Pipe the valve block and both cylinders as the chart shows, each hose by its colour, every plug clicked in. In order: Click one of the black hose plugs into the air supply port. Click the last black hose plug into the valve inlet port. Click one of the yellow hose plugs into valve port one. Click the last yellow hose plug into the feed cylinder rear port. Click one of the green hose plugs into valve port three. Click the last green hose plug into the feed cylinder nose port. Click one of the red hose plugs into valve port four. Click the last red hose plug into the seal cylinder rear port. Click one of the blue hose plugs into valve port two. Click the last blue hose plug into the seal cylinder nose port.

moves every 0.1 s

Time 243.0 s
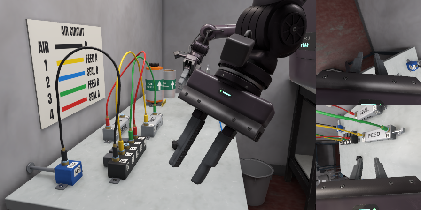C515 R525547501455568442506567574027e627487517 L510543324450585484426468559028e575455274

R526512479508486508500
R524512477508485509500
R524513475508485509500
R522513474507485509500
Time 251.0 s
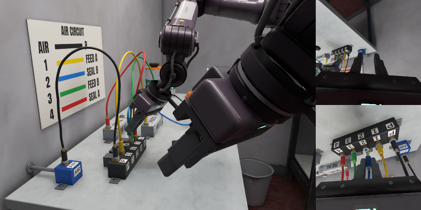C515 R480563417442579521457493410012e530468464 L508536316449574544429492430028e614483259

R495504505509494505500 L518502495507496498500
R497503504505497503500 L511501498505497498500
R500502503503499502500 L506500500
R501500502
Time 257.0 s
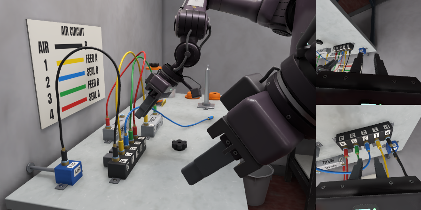C515 R488550419441580501473481406027e540461484 L513537315448571547432500426028e621485260

R521458499488505493500
R522460498491509493500
R521463496493512494500e509478498
R518469496495515494500e505471487
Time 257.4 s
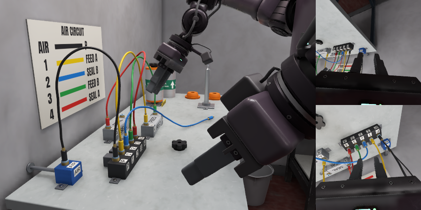C515 R497533418448585494460470413027e548454491 L513537315448571547432500426028e621485260

R516475496497517495500e503468480
R513481497498516496500e503471478
R510486498499515496500e502475478
R506491499499512497500e502481481
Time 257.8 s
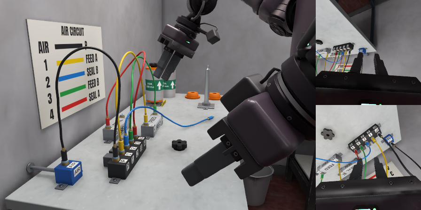C515 R503524416453588503439470427027e550441482 L513537315448571547432500426028e621485260

R504495500500509499500e501487486
R503497501500505500500e501493492
Re500497497
hold
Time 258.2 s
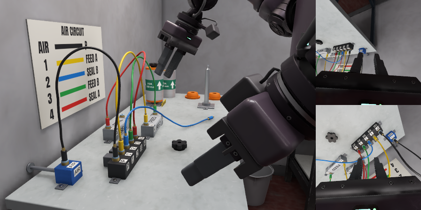C515 R504522415455589507433471432027e551437479 L513537315448571547432500426028e621485260

hold
hold
hold
B500499499
B500494494
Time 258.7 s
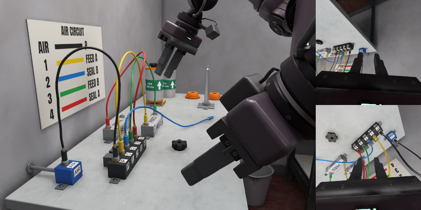C515 R504522416455589507433471432027e551437479 L513537315449571548432500427028e621485260

B500485485
B499473474
B499463464
B498454456
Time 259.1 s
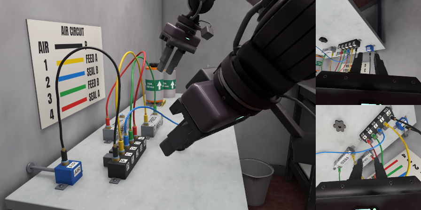C515 R506522439456589511427471438027e557437495 L506537338453571552426500433028e610485271

B497447449
B496441443
B496438438
B496435435
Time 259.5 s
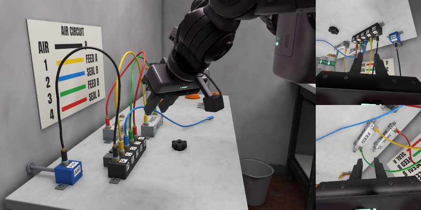C515 R517522486458589518417471452027e576437530 L499537386463571560415500447028e591485300

B496434435
B496434435
B496436437
B496440441
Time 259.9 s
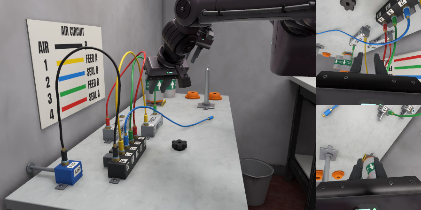C515 R538523534463589526409471470027e604437565 L501537440475571565406500465028e574485337

R501499499500500500500 B496446447
R501499498 B497453454
B498461461
B499470470
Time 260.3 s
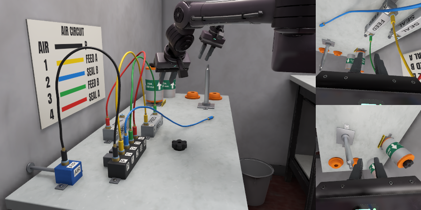C515 R558523564466589530406471482027e630437588 L509536476484572568403500478028e567485366

B500480480
B500491491
hold
hold
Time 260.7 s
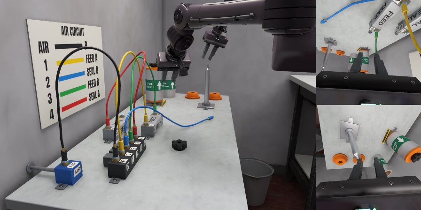C515 R562523569467589531406471485027e636437593 L510537482486571569402500480028e565485374

hold
hold
hold
hold
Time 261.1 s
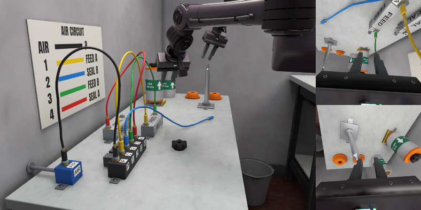C515 R562523569467589532406471485027e636437593 L510537482486571569402500480028e565485374

hold
hold
hold
L505494503500502500500
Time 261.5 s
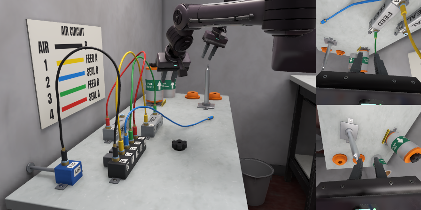C515 R561522568467589532406471484027e636437593 L510537482486571569402500480028e565485374

L511488508499505500500
L520486516498508500500
L529489522498511499500
L536498527499513499500
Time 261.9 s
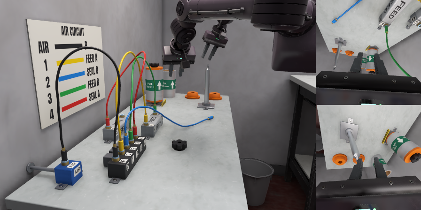C515 R562522569467589532406471485027e636437593 L519532489496573568400500494028e561483376

L540509528499514500500
L540520528499514500500
L539528526499514500500
L537534524499514500500
